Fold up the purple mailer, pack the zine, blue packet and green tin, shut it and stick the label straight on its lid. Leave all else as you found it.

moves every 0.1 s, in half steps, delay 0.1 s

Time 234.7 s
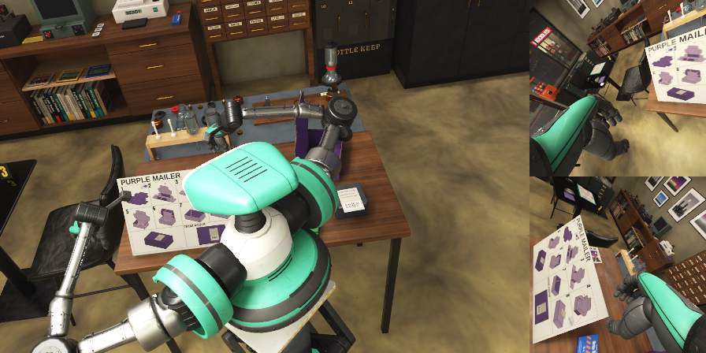C542 R438733533502600505425498566041t515519624i521574625m504575626r487575621l472577609e538704528 L357733444495600498574502433034t515478625i521428625m504429625r487429621l472427609e368718351

R567498491498432501500t500486500i500514500m500513500r500514500l501511500
R570498491498430501500t500483500i500517500m500516500r500516500l501512498
R566498492498430501500t500482500i500517500m500517500r500514500l500512496
R563500492498430501500t501484499i500513500m500518499r500517500l499513494
R561500493498430501500t500488498i500508499l499511495
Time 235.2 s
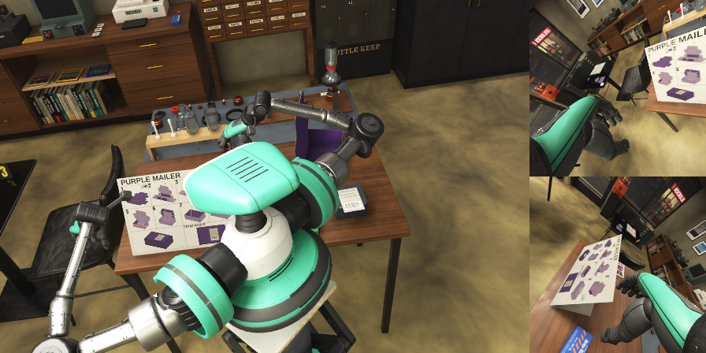C542 R455733531498600506401498511086t515496625i521597625m504597626r487596622l473593608e556714518 L358733444495600498574502433034t515478625i521428625m504429625r487429621l472427609e368718351

R560506494500430500500i500505499r500508500
R546538506499434498500i500504499m500502500l499506497
R528578522499438498500t500499500e497508500
R515602531497440500500e490502510
R510608535500442500500e480498517
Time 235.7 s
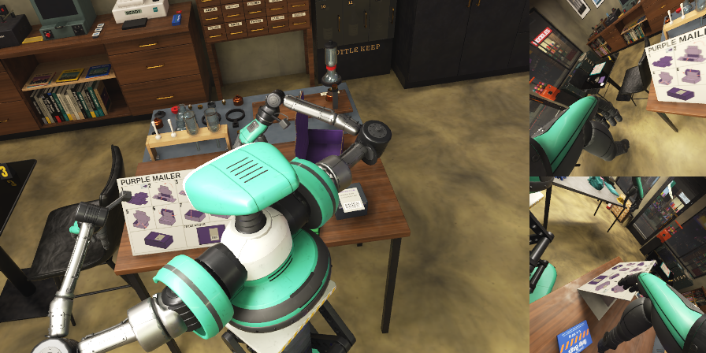C542 R466743533495600504411498454096t515487623i521606624m504606625r487607622l472604602e561718513 L357733444495600498574502433034t515478625i521428625m504429625r487429621l472427609e368719351

R510608535500442500500
R511606532500442500500
R512606531500442500500
R511606532503442500500
R512608533503442500500
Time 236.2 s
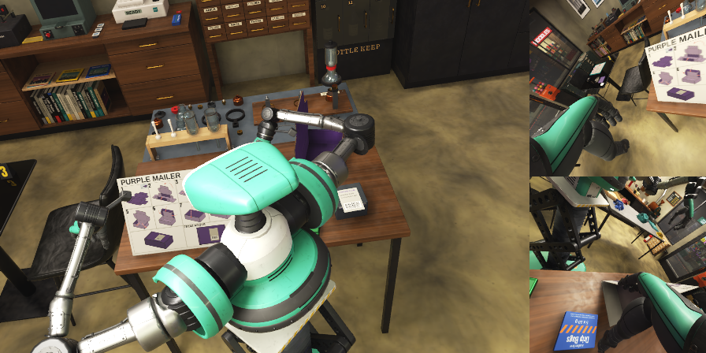C542 R468772542495600500446497416096t515488623i521606624m504606625r487607622l472605602e553716521 L357733444495600498574502433034t515478625i521428625m504429625r487429621l472427609e368718351

R509600530500446500500
R507562520500466500500
R502522506
hold
hold
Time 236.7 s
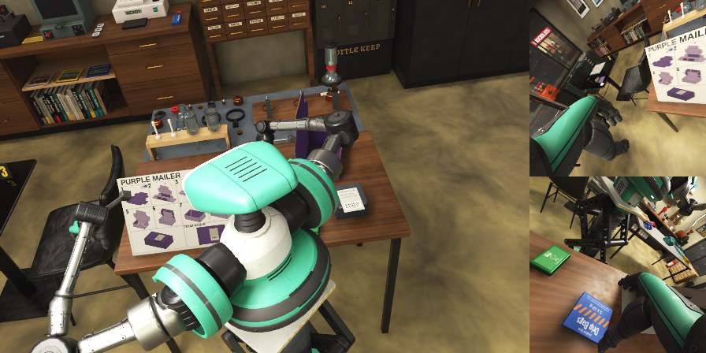C542 R470788547495600498475497403096t515488623i521606624m504606625r487607622l472605602e540716528 L357733445495600498574502433034t515478625i521428625m504429625r487429621l472427609e368718351

hold
hold
R500498503
R500498503
hold
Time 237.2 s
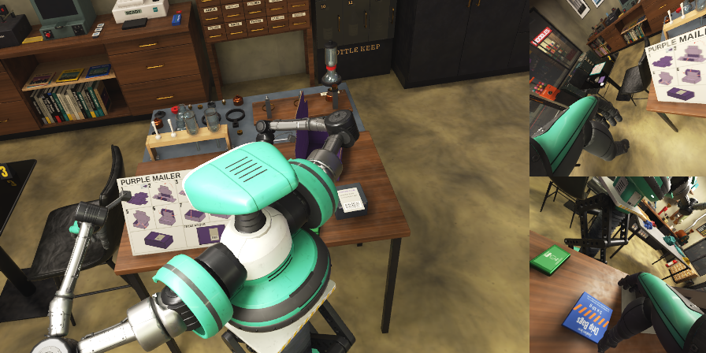C542 R470788547495600499474497403096t515488623i521606624m504606625r487607622l472605602e540716528 L357733444495600498574502433034t515478625i521428625m504429625r487429621l472427609e368718351

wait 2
Rt500497499i500505498m500502499
Rt500489495i500513494m500508496r500505497l500502499
Rt500483490i500522486m500513492r500513492l500507495
Rt501481487i500517487m500519486r501516489l498515488
Rt501487488m500513490r501515489l498516486
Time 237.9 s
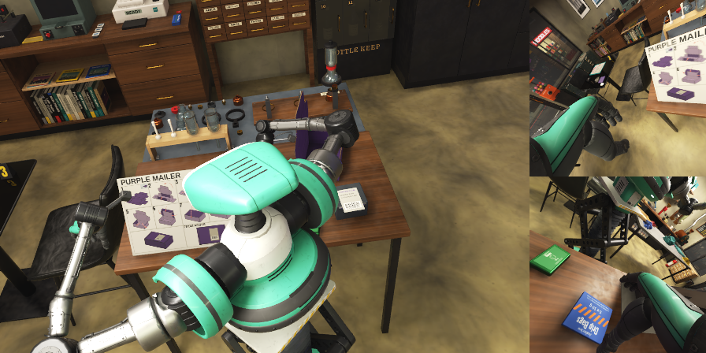C542 R470788547495600499474497403096t515477618i521618618m504614621r487612619l472607601e540716528 L357733444495600498574502433034t515478625i521428625m504429625r487429621l472427609e368718351

Ri500505494m500510492
Rt501497496m500505496r500508493
Rt499499498l499504495
R500504500t499502502i500497503m500497503r499496503l502497503
R503526500t499508507i500491508m500490508r500488510l502491509
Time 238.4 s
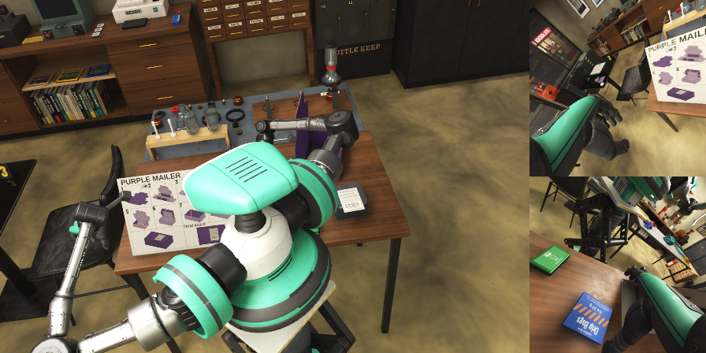C542 R470788547495600499474497403096t516464606i521630607m504630609r488630605l470622587e540716528 L357733444495600498574502433034t515478625i521428625m504429625r487429621l472427609e368718351

R506552501501498502500t500511510i500488510m500488510l502488511e487502507
R504564502t500510508i500487509m500488509r500488508l500495505
R501560502t500508505i500491506r500494504l500495503
R502554499t500506503m500494504r500495503
R500548500t500505503i500496503
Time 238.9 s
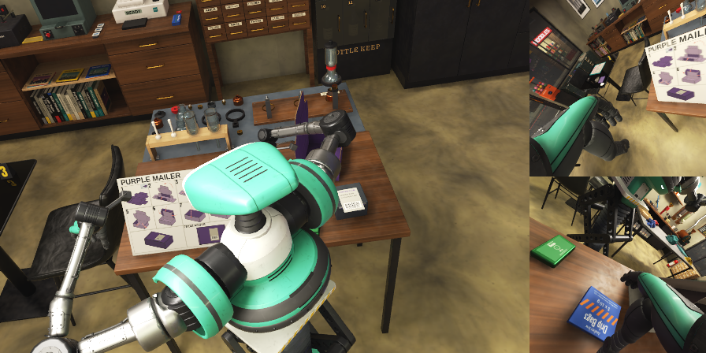C542 R470800547494600499475498403096t515477617i521615619m504615621r488614617l472611598e537717530 L357733444495600498574502433034t515478625i521428625m504429625r487429621l472427609e367719351

R500542500i500499500m500499500r500498501
R500536500502500499500t500499499i500495502m500497501
R500532500t500495497i500499500m500499500
R502528499t500501500i500502499
R502524499t500507503i500501500
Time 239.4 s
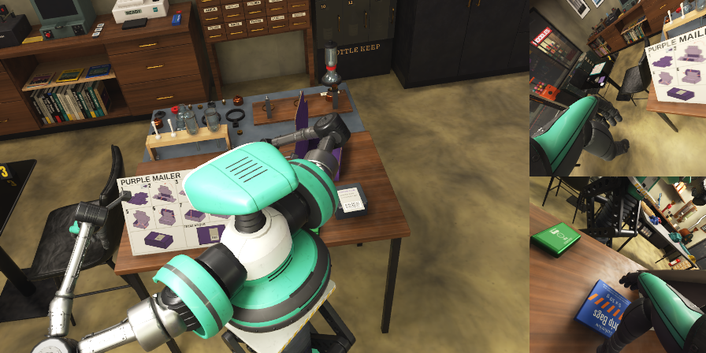C542 R470811547495600499475498403096t515479618i521610621m504611623r488612619l473606601e532720531 L357733444495600498574502433034t515478625i521428625m504429625r487429621l472427609e367719351

R501518502t500512504i500498501m500498500
R500510500t500512504i500495502
Rt500497499i499500500m500501500
Ri500502499
hold
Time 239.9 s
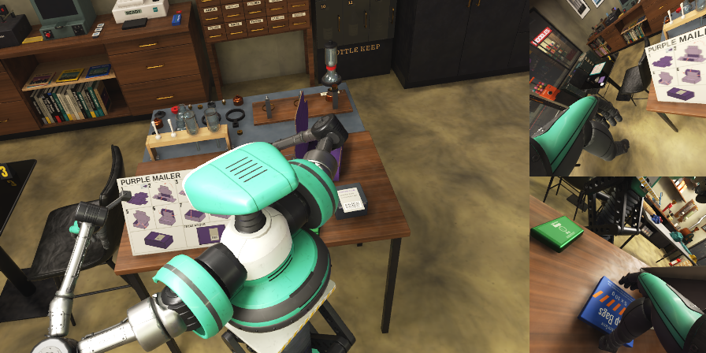C542 R470815547495600500475498403096t515490622i521608622m504610623r488612619l473606601e531722532 L357733444495600498574502433034t515478625i521428625m504429625r487429621l472427609e367719351

Ri500501500
Rt500499500
Rl500501499
hold
Rl499503498
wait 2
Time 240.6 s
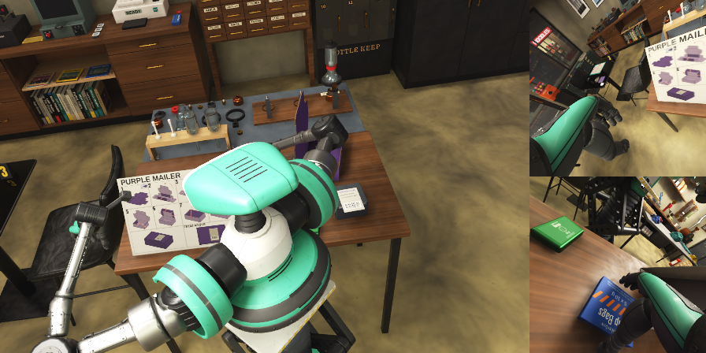C542 R470815547494600500475498403096t515483620i521611621m504611623r488612619l473605601e531722532 L357733444495600498574502433034t515478625i521428625m504429625r487429621l472427609e367719351

R500502500l500502499
R502508499l500502499
R502510499
R500512500l499502498
R500512500
R500512500
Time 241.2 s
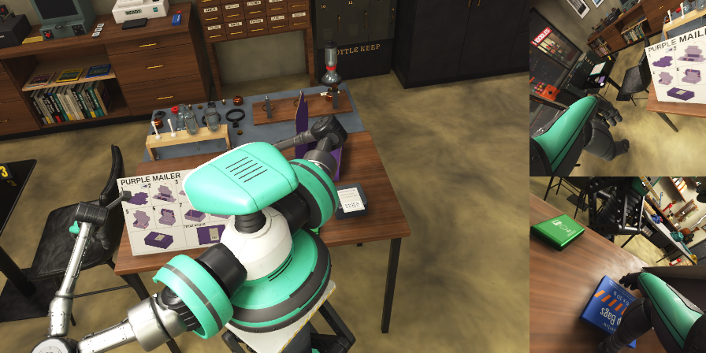C542 R471817547494600499475498403096t515483620i521611621m504611623r488612619l472608600e530722532 L357733444495600498574502433034t515478625i521428625m504429625r487429621l472427609e367719351

R500510500l500501499
R500498500
Rl500501499
Rl500501499
hold
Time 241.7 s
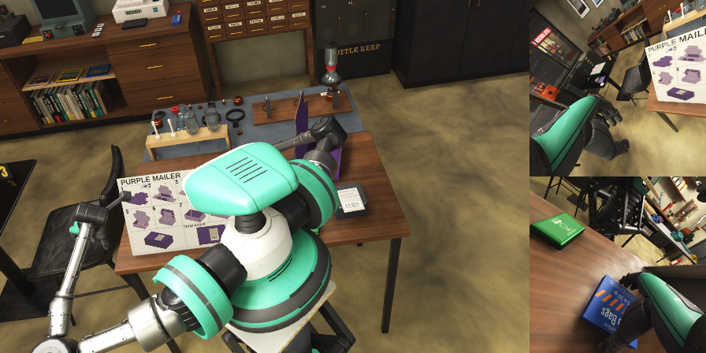C542 R471818547494600499475498403096t515483620i521611621m504612622r488612619l473605602e530723532 L357733444495600498574502433034t515478625i521428625m504429625r487429621l472427609e368719351

Rl499503498
hold
Rt500504502i500495502m500496502r500497502l499496503
R501494502t500505503i500494503m500495503r500496503
R500492500m500495503r500495503
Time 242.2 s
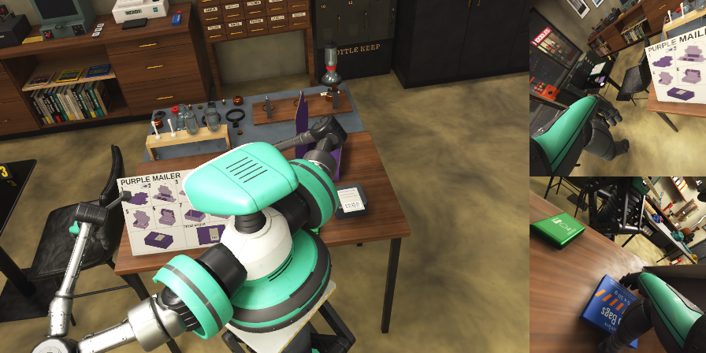C542 R470818547495600500475498403096t515483621i521610622m504611623r488611619l473603603e530723532 L357733444495600498574502433034t515478625i521428625m504429625r487429621l472427609e367719351

R500494500t500506502i500496502m500494501r500494501l499501499
Rt500505502i500496501m500494500r500494500
Rr500495500l500503499
Ri500494500m500495500r500495500l500507496
Rt500505500i500494500m500495500r500495500
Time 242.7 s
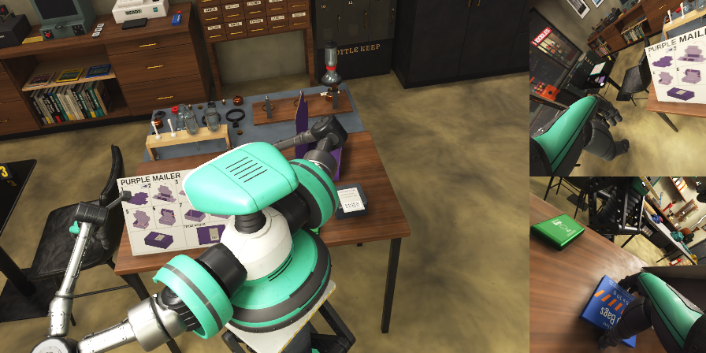C542 R471817547494600500475498403096t515491624i521602625m504602625r488602621l472602604e530722532 L357733444495600498574502433034t515478625i521428625m504429625r487429621l472427609e367719351

Rt500505500i500494500m500495500r500495500
Rt500501500i501500500m500495500r500495500
Rt500499500i500501500m500495500r500495500
Rt500505501i500497500m499500500r499500500
Rt500512502i500494501r500499500
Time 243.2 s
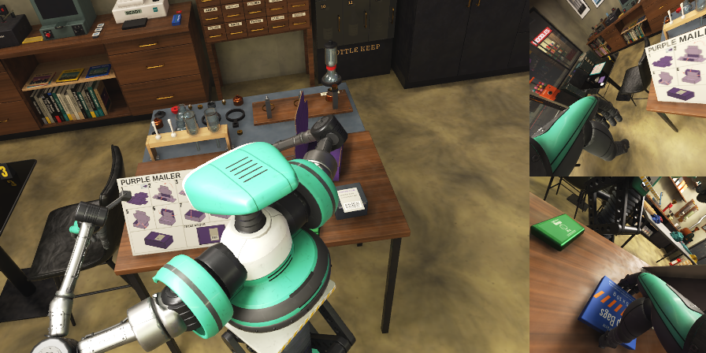C542 R471817547494600500475498403090t515492624i521598625m504595625r488595621l472607600e530722532 L357733444495600498574502433034t515478625i521428625m504429625r487429621l472427609e367719351

Rt500517502i500492501m500499500
Rm501496500l500499500
Rt499513501i500492501
R500492500r500497501
R500472500
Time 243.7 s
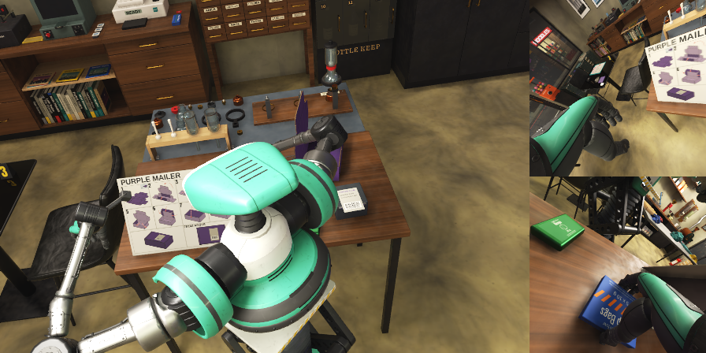C542 R471817547495600500475498403085t516496624i521596625m504597625r488596621l472606600e530722532 L357733444495600498574502433034t515478625i521428625m504429625r487429621l472427609e367719351

R500450500
R500428497
R499414498r500499500
R500410500
R497408500498502501500
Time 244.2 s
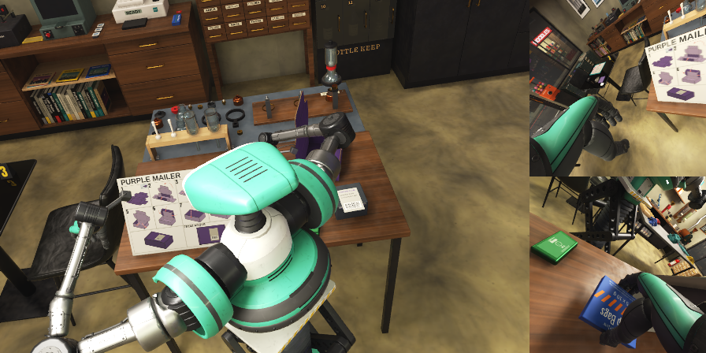C542 R471800547494600500475499403085t515496624i521596625m504596625r488596622l472606600e537719530 L357733444495600498574502433034t515478625i521428625m504429625r487429621l472427609e367719351

R494404499498510501500
R489398495499518498500
R487394495499524498500
R485392493500526500500
R483392493500528500500
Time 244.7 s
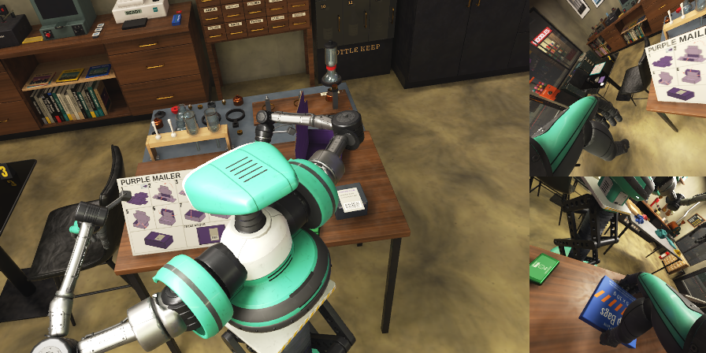C542 R468774546494600500462498407085t515496624i521596625m504596625r488597622l472606600e545715526 L357733444495600498574502433034t515478625i521428625m504429625r487429621l472427609e367719351

R483392493500528500500
R483392493497528500500
R483396493497532500500
R476414490500542500500
R469432488500552500500
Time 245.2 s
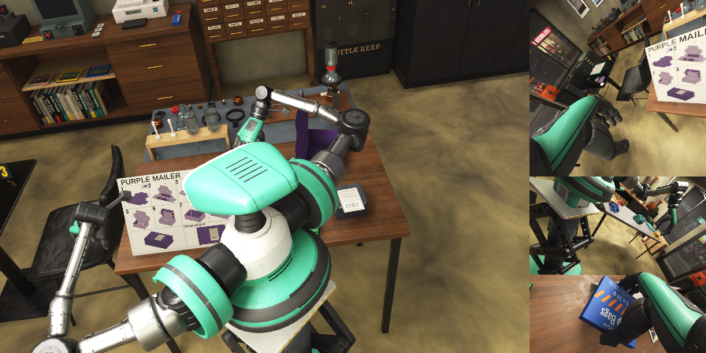C542 R464747544495600501438498421085t515496624i521596625m504596625r488597622l472606600e548713523 L357733444495600498574502433034t515478625i521428625m504429625r487429621l472427609e367719351

R464446484500560500500
R463454482500564500500
R461460484500568500500
R461468484500568500500
R461482484500568500500
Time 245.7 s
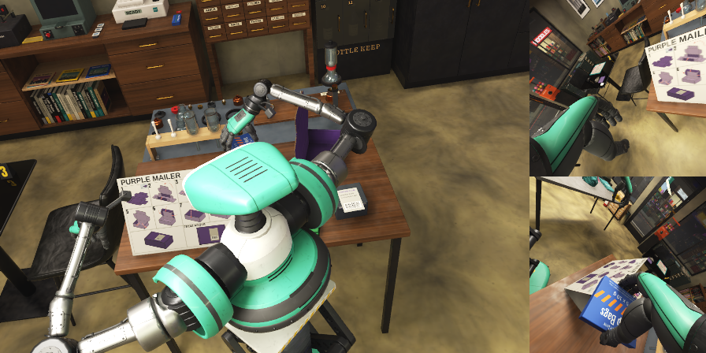C542 R455734541497600504406498466085t515496624i521596625m504596625r488597622l472606600e552713521 L357733444495600498574502433034t515478625i521428625m504429625r487429621l472427609e367719351

R461492484498568501500
R461498484498568501500
R461500484500568500500
R460500482500568500500e470476517 Le498500501
R460498482501568502500e461466521
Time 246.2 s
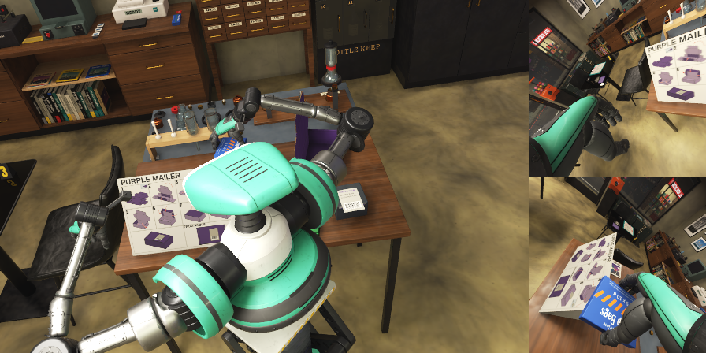C542 R445733536500600505404498526085t515496624i521596625m504596625r488597622l472606600e550711523 L357733444495600498574502433034t515478625i521428625m504429625r487429621l472427609e367719351

R461496484501568502500
R467500485500560500500t501512502i499492501r501498500
R480498492500536500500
R493498497
hold
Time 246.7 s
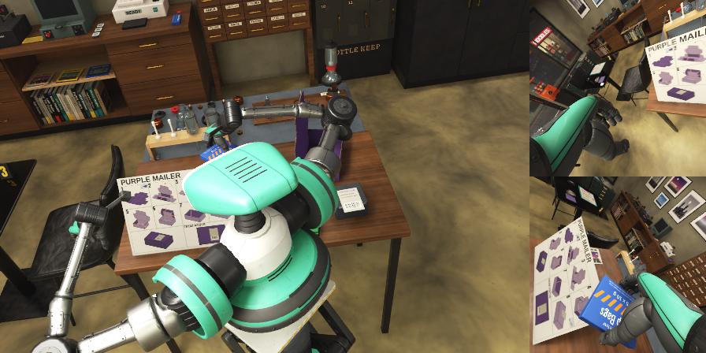C542 R437732533501600505426497567085t516496624i521596625m504596625r488596622l472606600e538703528 L357733444495600498574502433034t515478625i521428625m504429625r487429621l472427609e367719351

hold
hold
hold
B500502498
B501507493
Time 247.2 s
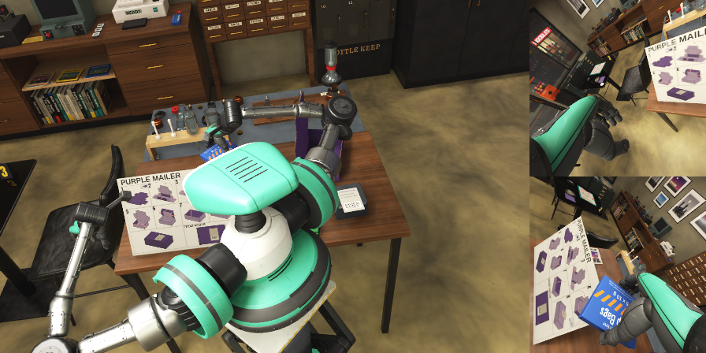C542 R437732533501600505426497567085t516496625i521596625m504596625r488596622l472606600e538703528 L357733444495600498574502433034t515478625i521428625m504429625r487429621l472427609e368719351

B502514486
B503521479
B504527472
Rt499512501r500498500 B505533465
B507538459
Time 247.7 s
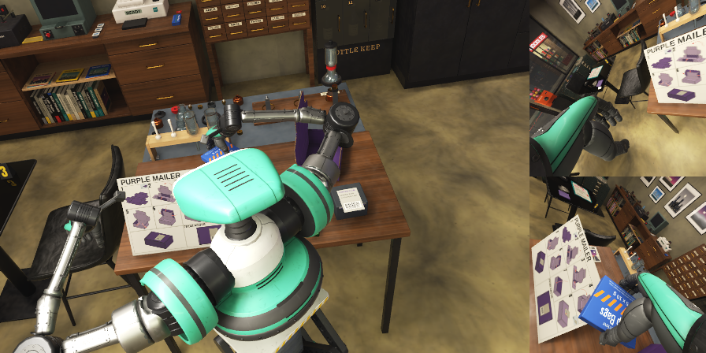C542 R438732529502600505430497572085t516496625i521596625m504596625r488596622l472606600e538703519 L352733447495600498569502428034t515478625i521428625m504429625r487429621l472427609e358719352

B508544454
R497500500 B509549449
B509553444
B511557440
B511561436
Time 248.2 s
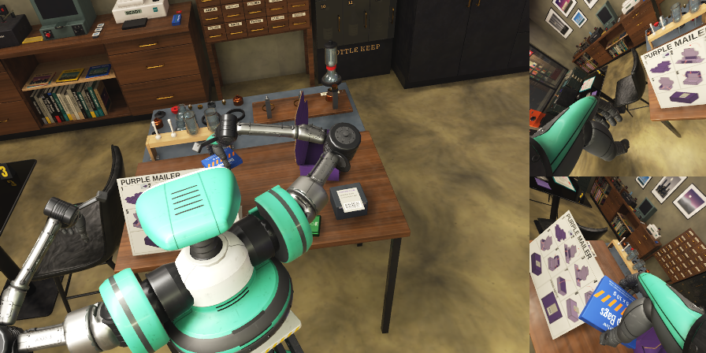C542 R439732520502600505445497583085t515496624i521596625m504596625r488596621l472606600e536703493 L339733454494600499555502416034t515478625i521428625m504429625r487429621l472427609e329719360

B512564433
B513565431
B514567430
B513568428
B513569428
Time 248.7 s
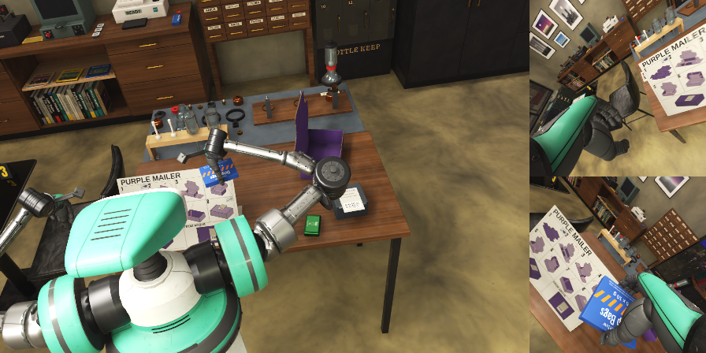C542 R437732507504600504467497594085t515496624i521596625m504596625r488596621l472606600e524703458 L324733468494600501533502406034t515478625i521428625m504429625r487429621l472427609e292719379

B513568428
B513567430
B513565431
B513563434
B512560437
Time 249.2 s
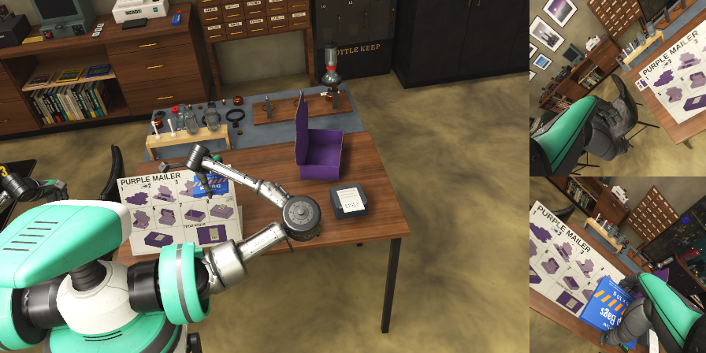C542 R431732495505600503492497600085t515496624i521596625m504596625r488596621l472606600e504703425 L313733486495600502507502400034t515478625i521428625m504429625r487429621l472427609e259719408

B510556441
B509552444
B508548449
B507543455
B506537461
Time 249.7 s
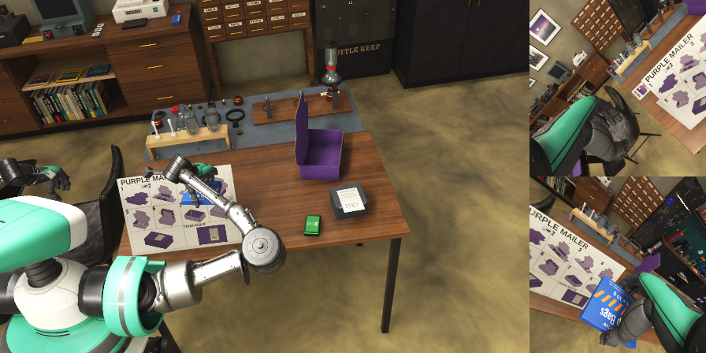C542 R425732487505600502512497599085t515496624i521596625m504596625r488596621l472606600e481703403 L307733501495600503487502401034t515478625i521428625m504429625r487429621l472427609e238719438

B506531467
B504526473
B503519480
B501513487
B501506494
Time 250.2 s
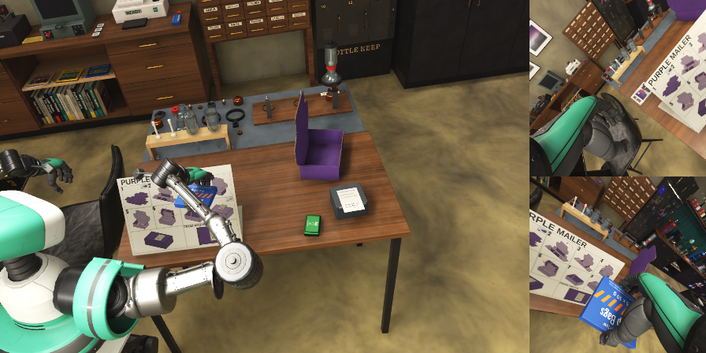C542 R422732483505600501522498597085t515496624i521596625m504596625r488596621l472606600e467703393 L305733510496600503477502403034t515478625i521428625m504429625r487429621l472427609e229719455

B499503496
B498504491
B496510482
B495515474
B493520466
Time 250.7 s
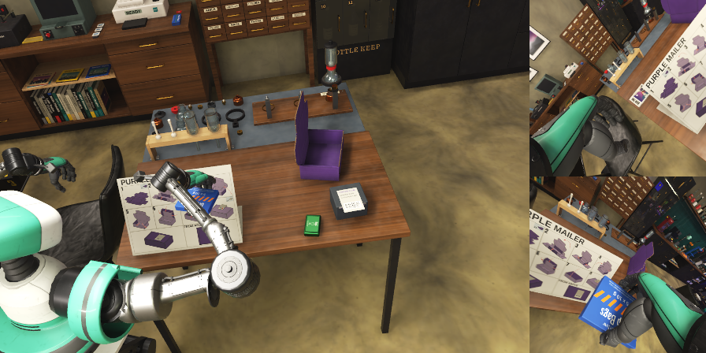C542 R423733479505600501526498596085t515496624i521596625m504596625r488596621l472606600e464703388 L308733511495600504473502404034t515478625i521428625m504429625r487429621l472427609e228719459

B492524458
B491528451
B490531444
B489534438
B488538432
